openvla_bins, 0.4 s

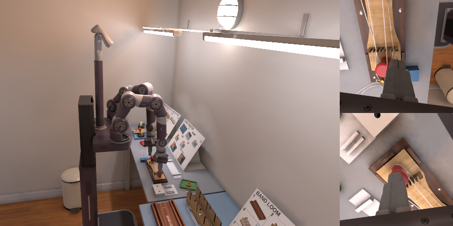R -68 396 1641, -6 94 32, -97 -13 19, 0. L -151 308 1801, -8 94 33, -99 -5 -9, 0. Base. Camera 992, 7 -94 -32

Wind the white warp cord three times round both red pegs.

128 128 128 128 128 128 0 130 113 143 127 136 130 0 128 128 128
